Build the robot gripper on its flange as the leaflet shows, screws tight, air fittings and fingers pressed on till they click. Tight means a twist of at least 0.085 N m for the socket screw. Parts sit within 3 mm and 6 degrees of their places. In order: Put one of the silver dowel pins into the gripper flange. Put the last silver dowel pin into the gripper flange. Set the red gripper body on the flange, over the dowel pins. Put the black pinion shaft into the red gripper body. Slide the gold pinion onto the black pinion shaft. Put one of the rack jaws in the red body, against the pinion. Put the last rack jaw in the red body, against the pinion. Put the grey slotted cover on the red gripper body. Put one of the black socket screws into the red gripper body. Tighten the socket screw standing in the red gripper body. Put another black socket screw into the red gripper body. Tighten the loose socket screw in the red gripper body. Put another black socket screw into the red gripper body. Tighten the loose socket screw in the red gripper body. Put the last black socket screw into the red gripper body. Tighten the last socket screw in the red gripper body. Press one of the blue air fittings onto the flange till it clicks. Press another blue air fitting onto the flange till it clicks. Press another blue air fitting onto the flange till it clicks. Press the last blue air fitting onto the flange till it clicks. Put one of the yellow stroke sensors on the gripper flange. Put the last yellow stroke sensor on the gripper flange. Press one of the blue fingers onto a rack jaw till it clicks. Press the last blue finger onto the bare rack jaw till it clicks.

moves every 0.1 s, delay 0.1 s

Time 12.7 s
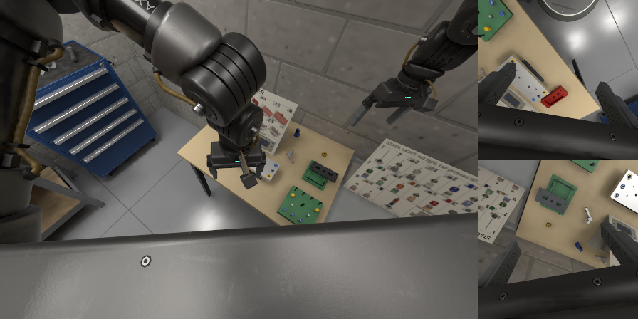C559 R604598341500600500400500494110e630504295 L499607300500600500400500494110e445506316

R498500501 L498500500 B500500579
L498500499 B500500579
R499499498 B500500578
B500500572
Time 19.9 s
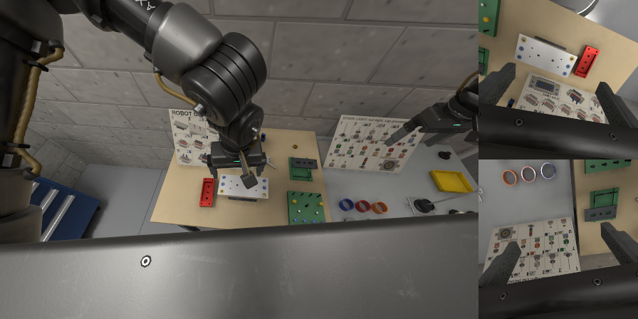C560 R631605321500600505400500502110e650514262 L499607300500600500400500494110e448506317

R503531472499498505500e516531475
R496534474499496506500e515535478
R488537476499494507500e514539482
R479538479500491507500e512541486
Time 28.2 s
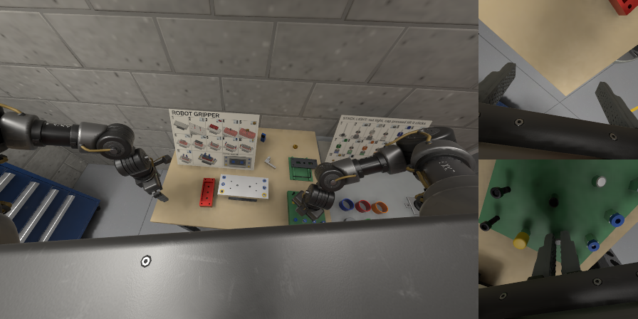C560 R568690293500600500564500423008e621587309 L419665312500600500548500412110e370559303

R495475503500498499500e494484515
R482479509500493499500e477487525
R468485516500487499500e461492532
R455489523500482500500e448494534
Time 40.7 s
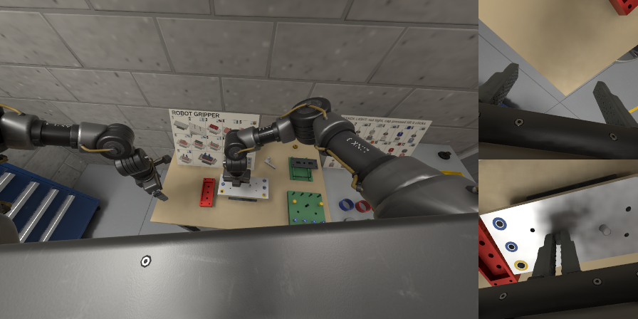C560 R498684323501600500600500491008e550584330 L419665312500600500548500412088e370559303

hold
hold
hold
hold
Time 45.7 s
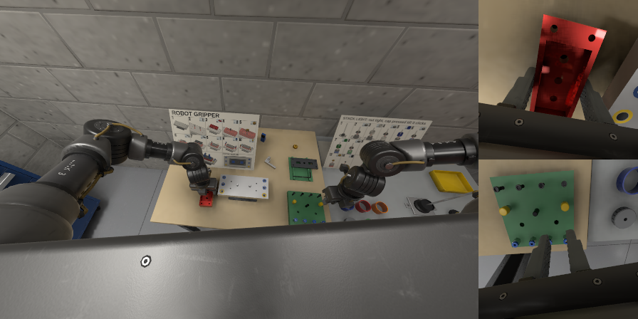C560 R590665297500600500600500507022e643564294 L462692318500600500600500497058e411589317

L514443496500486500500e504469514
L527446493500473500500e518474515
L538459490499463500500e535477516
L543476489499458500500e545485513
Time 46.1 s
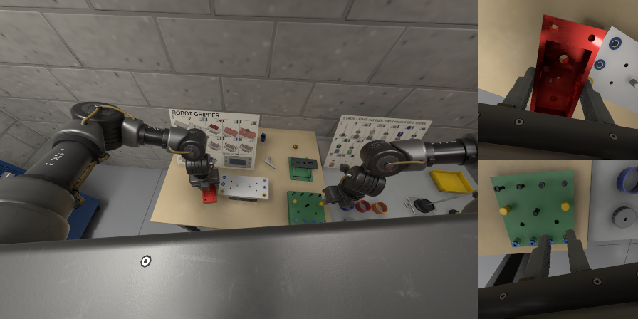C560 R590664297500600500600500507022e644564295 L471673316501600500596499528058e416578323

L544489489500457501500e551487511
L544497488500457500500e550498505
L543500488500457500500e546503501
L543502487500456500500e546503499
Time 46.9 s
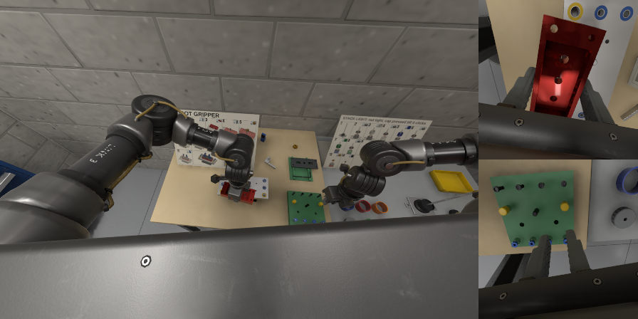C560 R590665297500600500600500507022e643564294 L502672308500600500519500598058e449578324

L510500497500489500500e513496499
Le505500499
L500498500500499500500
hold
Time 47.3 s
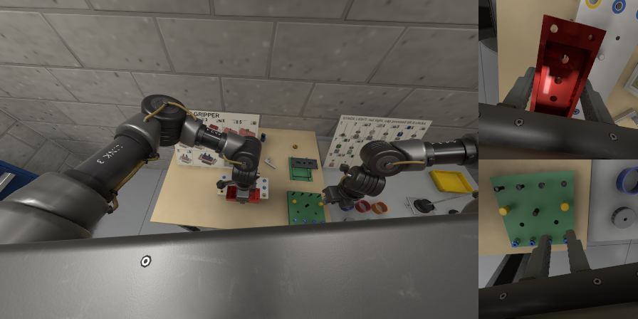C560 R590665297500600500600500507022e643564294 L505672307500600500509500600058e453578323

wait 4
L499499499
hold
hold
hold
L501499507
L501499515
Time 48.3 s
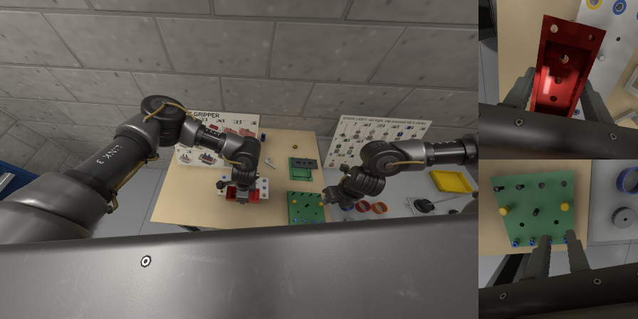C560 R590665297500600500600500507022e643564294 L505673307500600500509500600058e452578323

L502500525
L502501531e500493502
L502504531e502495501
L501507526e502499500
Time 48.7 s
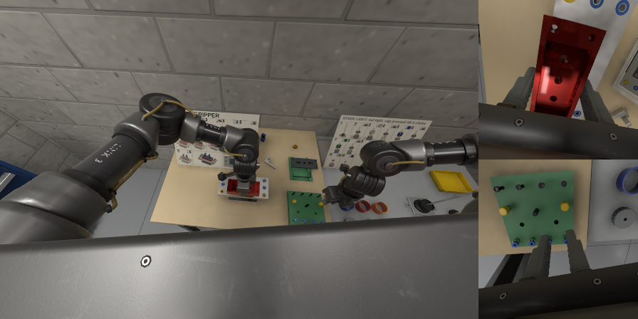C560 R590665297500600500600500507022e643564294 L505674318500600499509501600058e452576324

L501510514e502505498
L500511505e502507498
L500510500e502506498
L499507499e501506498
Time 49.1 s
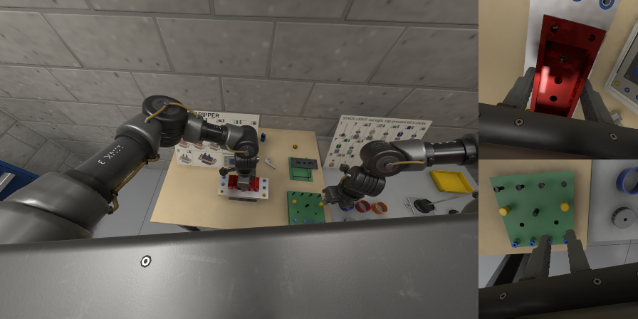C560 R590665297500600500600500507022e643564294 L506678322500600500509500600058e453578323

Le501502499
L500500499
hold
hold
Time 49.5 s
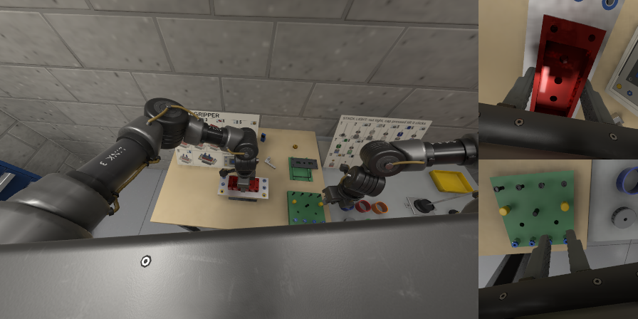C560 R590665297500600500600500507022e643564294 L506680322500600500509500600058e453579323

L500498500
hold
L500500500
L500504500
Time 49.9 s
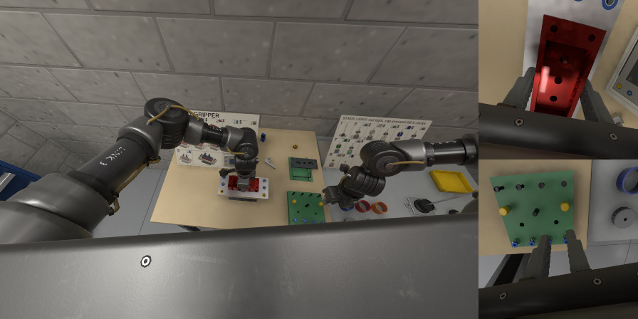C560 R590665297500600500600500507022e643564294 L506680322500600500509500600058e453579323

L500506500
L500506500
L500503499
hold
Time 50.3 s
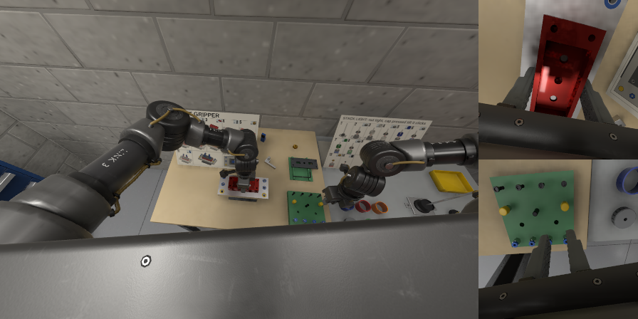C560 R590665297500600500600500507022e643564295 L506682322500600500509500600058e454581322

hold
L499500499500500500518
L499502499
hold
hold
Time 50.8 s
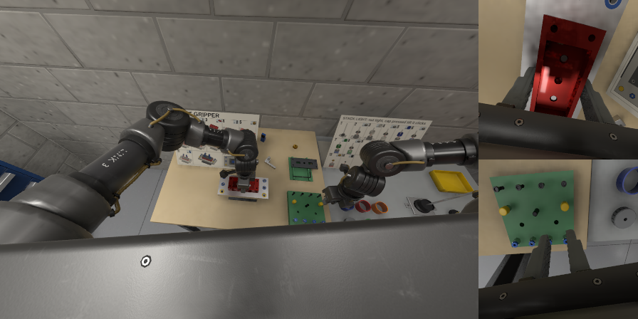C560 R590665297500600500600500507022e643564295 L506683322500600500509500600073e454581322

hold
R497503501500501500500 L500494500
R494509502500503500500 L500486500
R487521504500505500500 L500476501
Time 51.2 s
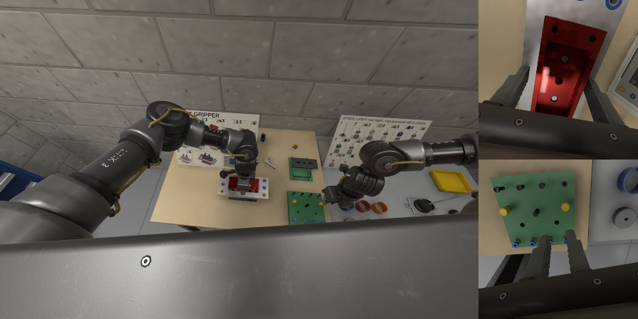C560 R589666297500600500600500506022e643564295 L506681322500600500509500600076e454581322

R480532506500508500500 L499470501
R476537508500509500500 L488472499500505500500e487477509
R478535507500509500500 L472482497500512500500
R485530505500506500500 L454491495499521500500
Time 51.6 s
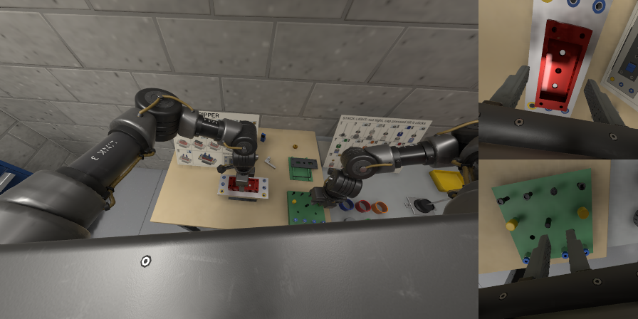C560 R581680300500600500600500494022e633576303 L501670322500600501516499599076e448572326

R491526502e489518504 L442495493499527500500
R497521500e494513500 L434496492500530500500
R499515499e498508499 L433496492500531500500
R500509500e500504499 L432496492499531500500
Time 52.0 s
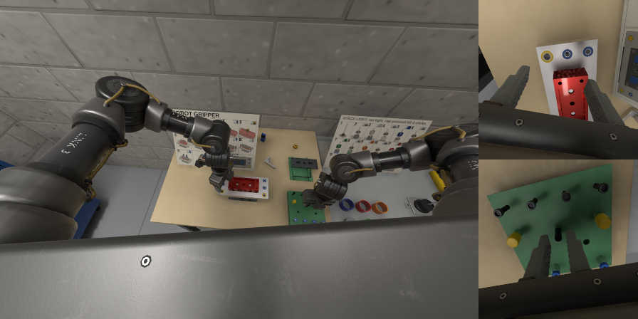C560 R579688300501600500600499491022e630581305 L481669319500600501548499588076e432568327

Re500502499 L432496492499532500500
L432496492500532500500
L432496492500532500500e435491479
L432496492500531500500e432494472
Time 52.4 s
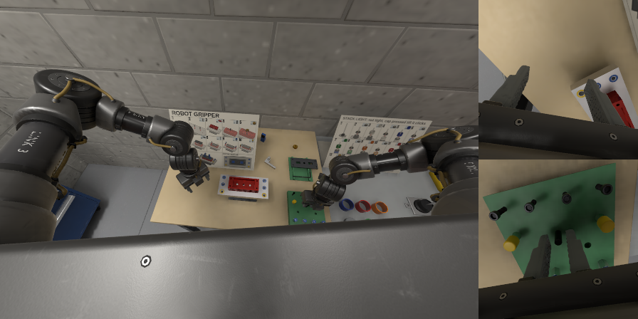C560 R579690300500600500600500492022e629582304 L450667316500600500584500555076e400562322

L434496492500531500500e433495466
L438496493500529500500e438499461
L445497493500526501500e447500462
L458498495500520500500e463499469
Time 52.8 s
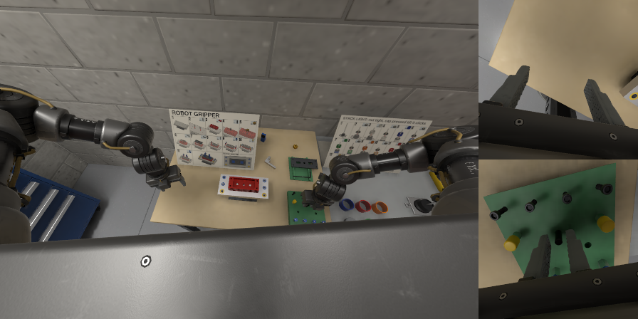C560 R579689300500600500600500491022e630582304 L426665313501600500598499519076e376561308

L472499496500513500500e478494481
L485499499500507500500e489495490
Le497498497
hold
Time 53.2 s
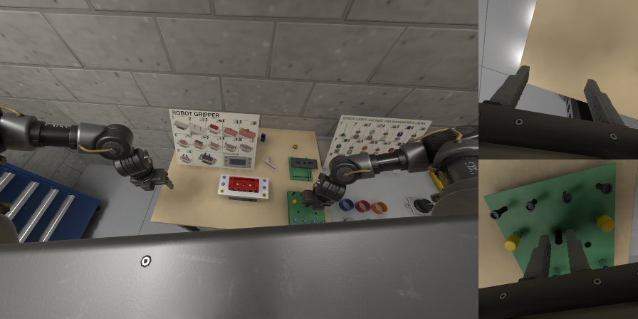C560 R579690300500600500600500491022e630582304 L418665312501600500600499506076e370559302

hold
hold
R500500500501500500478 L500500499
hold
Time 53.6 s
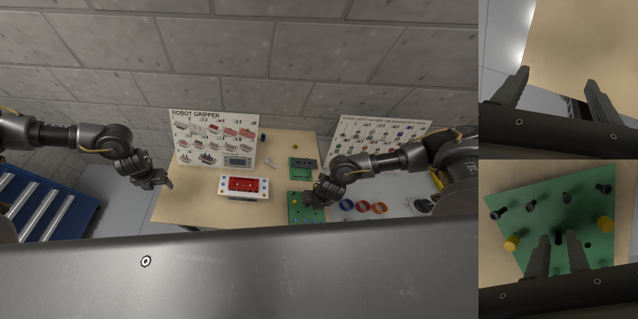C560 R579689300500600500600500491022e630582304 L418665312501600500600499506076e370559302

hold
hold
R500498500
R500491500
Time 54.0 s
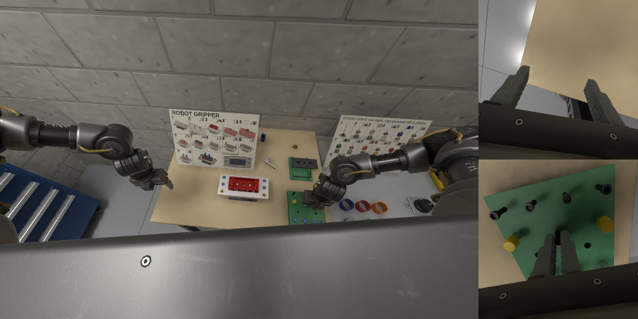C560 R579689300500600501600500491008e630582304 L418665312501600500600499507076e369559302

R499481500
R498465500
R493453501e500471513
R481449505499501500500e485469526
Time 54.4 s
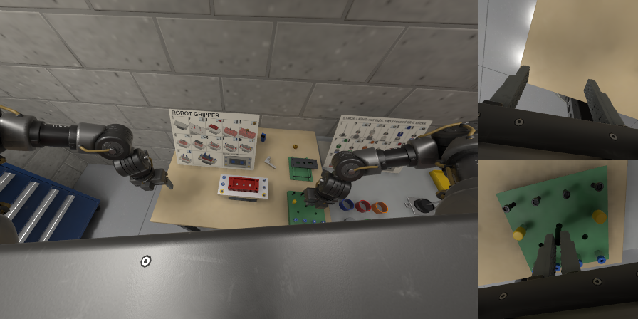C560 R578677301500600501600500491008e631575306 L418665312500600500600500507076e369559302

R467453509e467472539
R454464514
R445475517
R440486519
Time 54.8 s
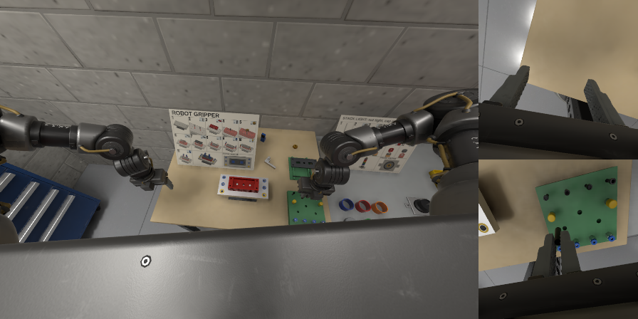C560 R562662305500600500600500491008e615567322 L418665312500600500600500507076e370559302

R438494519
R438500518e433500527
R438502517e436500521
R439503518
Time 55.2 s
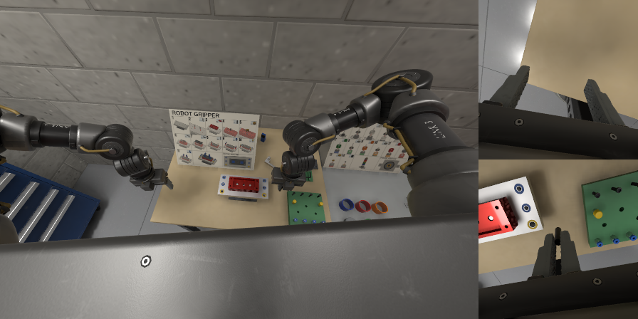C560 R538661312500600500600500491008e589566333 L418665312500600500600500507076e370559302

R438504518
R441504518
R446504516
R455505513
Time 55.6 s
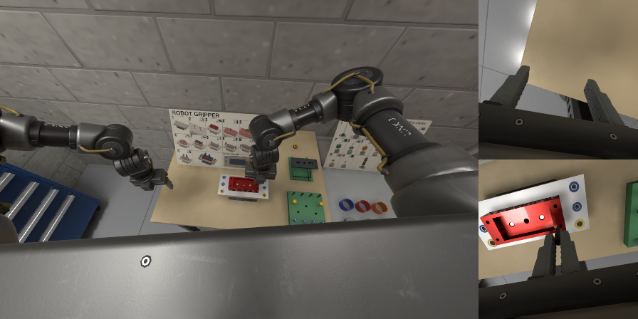C560 R517663319501600500600499491008e572568335 L418665312501600500600499507076e370559302

R468506509
R482508505
R493509502
hold
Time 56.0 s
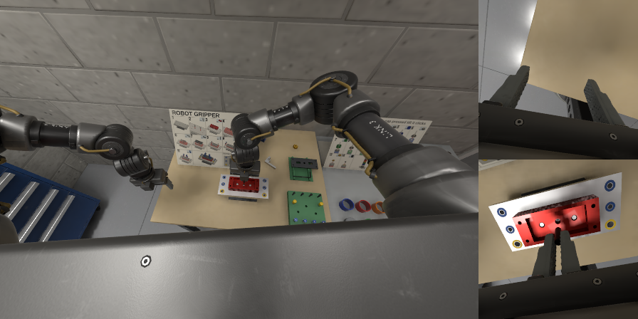C560 R506666322500600500600500491008e559571335 L418665312501600500600499507076e370559302

hold
hold
R500500500
hold
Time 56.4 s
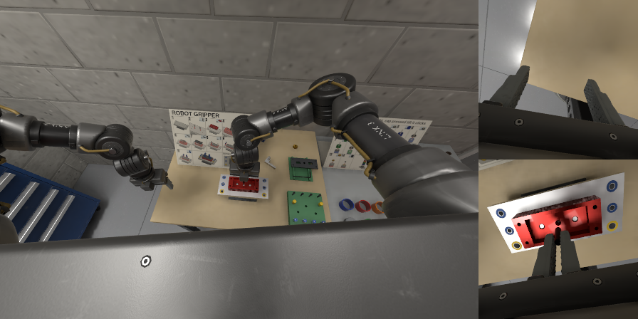C560 R506667322500600500600500491008e558571335 L418665312501600500600499507076e370559302

R500504500
R501509500
R501514500
R501515501
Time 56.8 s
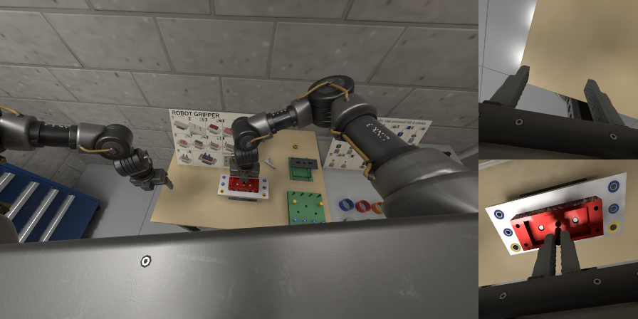C560 R506670322500600500600500491008e558573334 L418665312501600500600499507076e370559302

R500513500
R500509500
R500505500
hold
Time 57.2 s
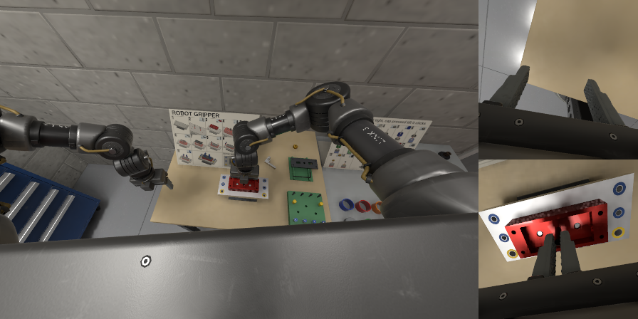C560 R506674322500600500600500491008e558576334 L418665312501600500600499507076e370559302

hold
R500500500
hold
R500501500
R500504500
R500508500
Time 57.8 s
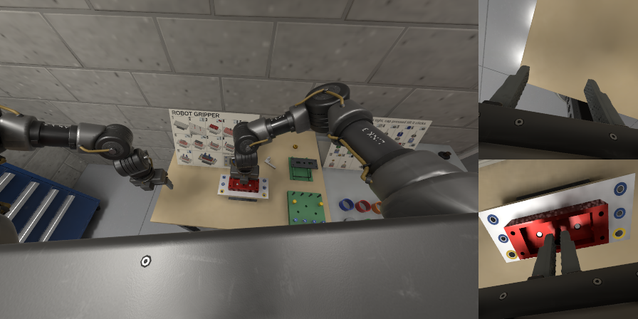C560 R506675322500600500600500491008e558577333 L418665312501600500600499507076e370559302

R500509500
R500507500
hold
hold
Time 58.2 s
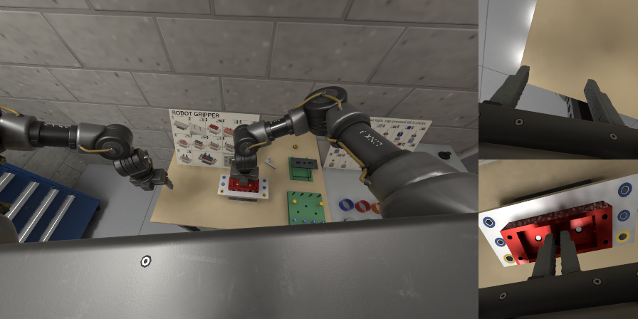C560 R506677322500600500600500491008e558579333 L418665312501600500600499507076e370559302

R500500500500500500534
hold
hold
hold
hold
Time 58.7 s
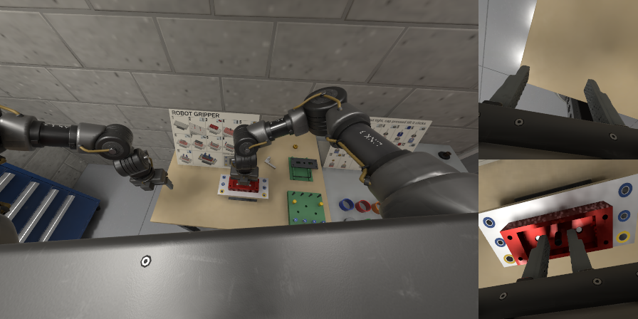C560 R506677322500600500600500491040e558579333 L418665312501600500600499507076e370559302

hold
hold
R500495500e499493502
R500487500
R501480501
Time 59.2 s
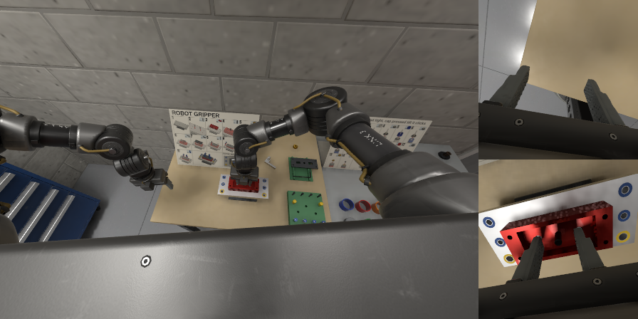C560 R506676322500600500600500491042e558576333 L418665312501600500600499507076e369559302

R504478502501500500500
R513484510502501499500
R525495521503502499500
R539506533504504498500
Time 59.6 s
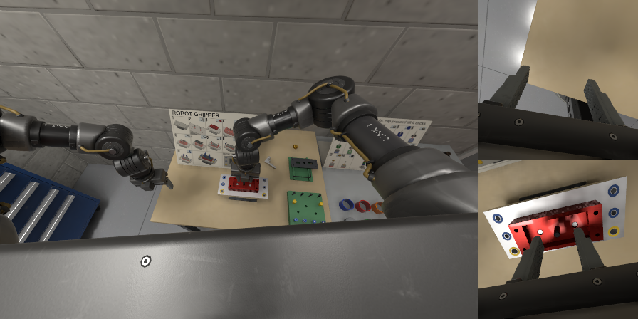C560 R509669325501600502599500490042e562572335 L418665312501600500600499507076e370559302

R547511540506504498500
R550512543507505498500
R551512543507505498500
R550512543507505498500e535497496
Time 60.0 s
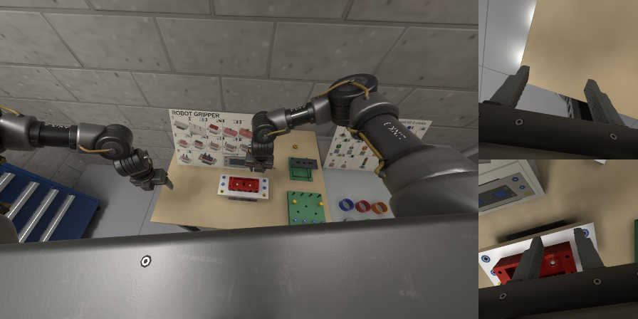C560 R526673340503599509599498484042e577571334 L418665312501600500600499507076e369559302

R550512543507505499500
R551512543507505499500
R551513542507505499500
R550513542507505498500
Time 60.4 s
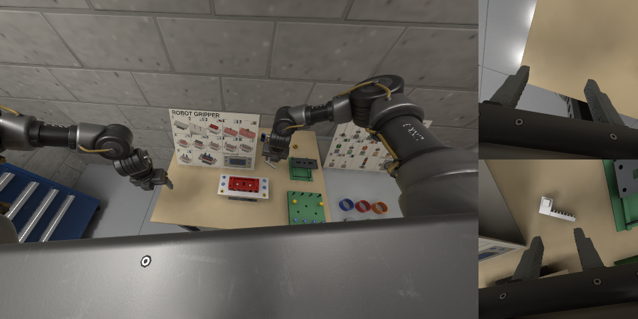C560 R547678357506598518597498477042e590572332 L418665312501600500600499507076e370559302

R551512543507505498500
R549511542507504499500
R551512543508504499500e513506494
R546511540508504499500
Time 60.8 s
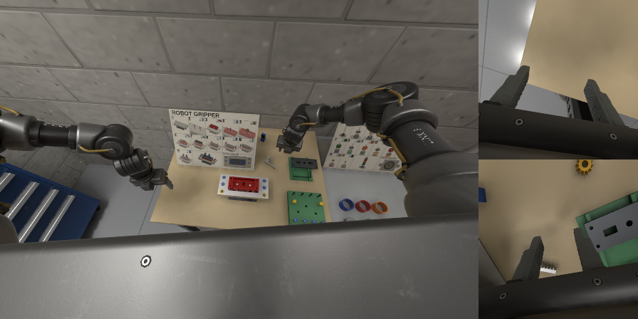C560 R564682372509596525596498471042e595573329 L418665312501600500600499507076e369559302

R540509535507504499500
R529507525505503500500
R519505517503502500500
R510502509
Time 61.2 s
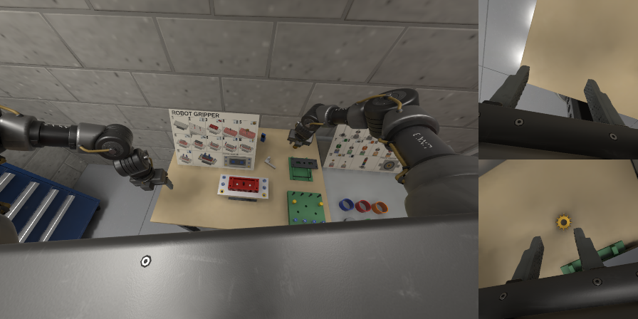C560 R580686386512594533594500466042e597577328 L418665312500600500600499507076e369559302

hold
hold
hold
R500501500
R500507501500498500500
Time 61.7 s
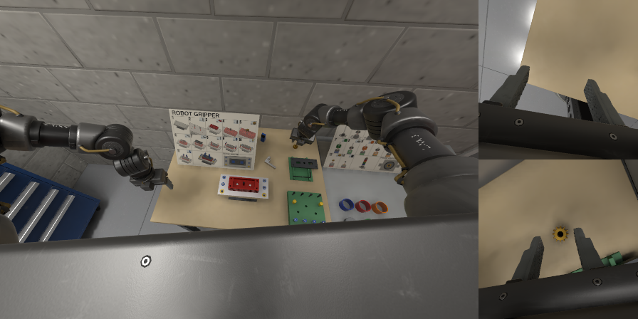C560 R583687388512593534594500466042e598578327 L418665312501600500600499507076e369559302

R500515501500496500500
R500522500500496500500e495521494
R500523500
R501521499
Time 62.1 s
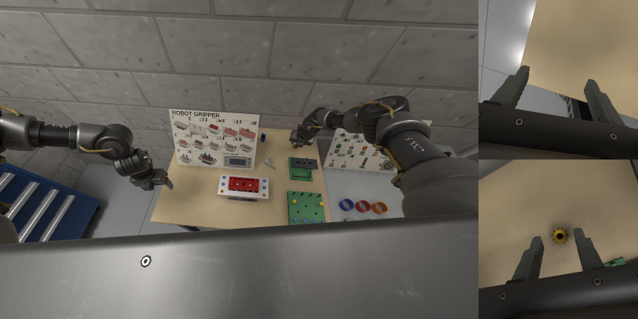C560 R583693388511593534595500470042e595585326 L418665312501600500600499507076e370559302

R501515500
R500508500
hold
hold
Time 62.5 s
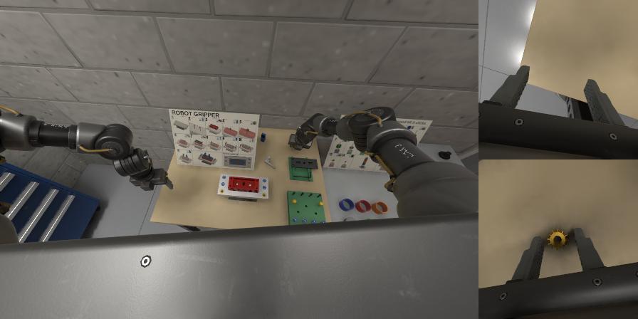C560 R583698388511593534595500470042e593588325 L418665312501600500600499507076e369559302

hold
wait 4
R501500500500500500460
R501500500500500500460
R501500500500500500460
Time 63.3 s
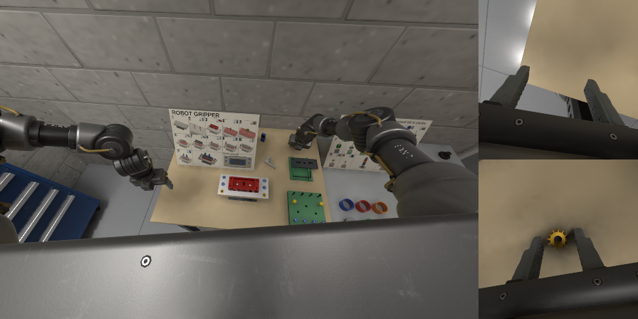C560 R583698388511593534595500470034e593588325 L418665312501600500600499507076e369559302

R500500500500500500473
hold
hold
R500496499
R500489499
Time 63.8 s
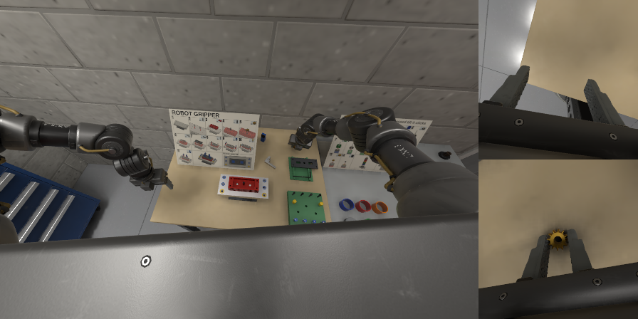C560 R583698388511593534595500470025e593588325 L418665312501600500600499507076e369559302

R495482495500499500500
R484481487500497500500
R471482476500495500500
R460483466499493500500
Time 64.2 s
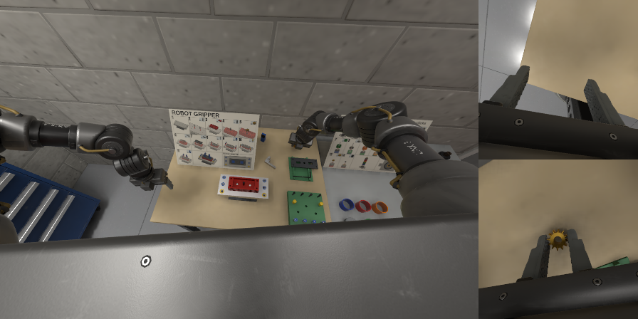C560 R579692385510593535596500472025e598581326 L418665312501600500600499507076e369559302

R453484460499492500500
R450485457499491500500
R450485458500491500500e491491506
R450484457499491500500
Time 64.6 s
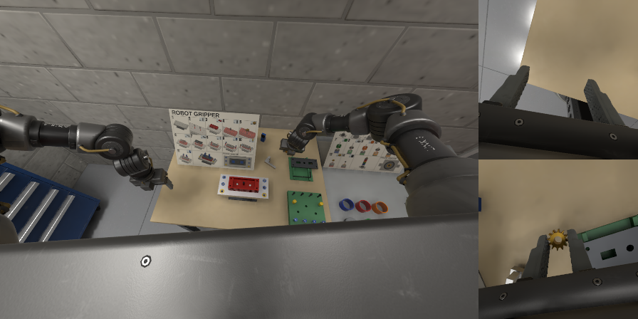C560 R562686370506593535599500483025e599577327 L418665312501600500600499507076e370559302

R451484457499491500500
R451484457499491500500
R450485458500491500500
R450485458500491500500e461501510
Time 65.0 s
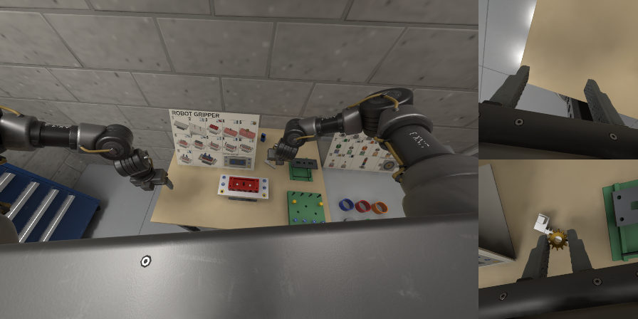C560 R542680353502594535600500495025e590577330 L418665312501600500600499507076e370559302

R450485457500492500500e454501510
R451484458500492500500e449499509
R451484458500492500500e445501506
R453485460500492499500e441499504
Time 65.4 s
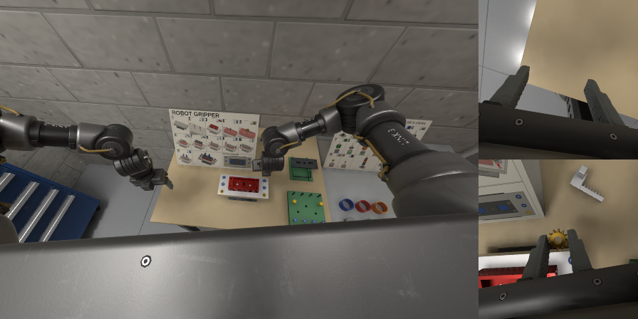C560 R523673336497593536600501507025e571577333 L418665312500600500600499507076e370559302

R459488465500493499500e440493501
R467492472500494500500e447490498
R479498481500496500500
R490505490500498500500
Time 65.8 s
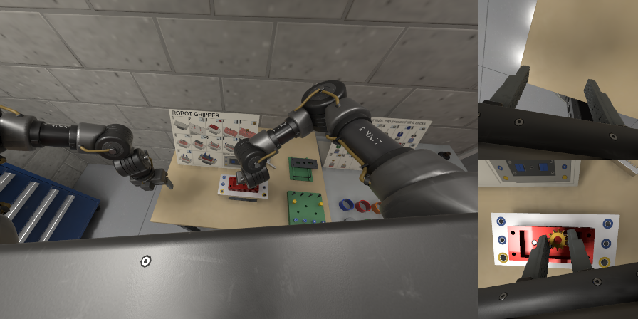C560 R508669324494593536599500516025e552574333 L419665312501600500600499507076e370559302

R497507497
hold
hold
hold
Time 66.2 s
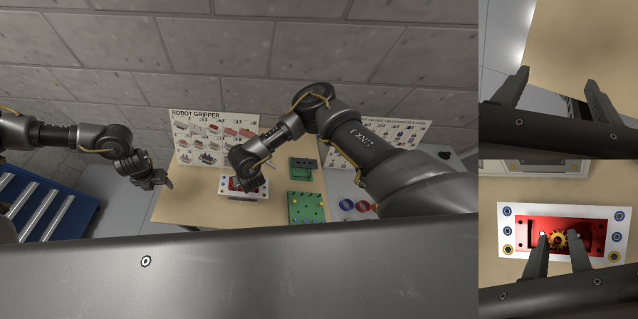C560 R506671322494593535599500517025e550576333 L418665312500600500600500507076e369559302

hold
hold
R501504500
R501508501
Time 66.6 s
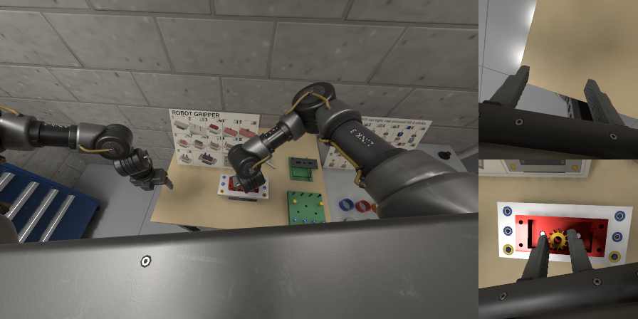C560 R506671322494593536599500517025e551576333 L418665312501600500600499507076e370559302

R500509500
R500507500
R500504500
R500502500
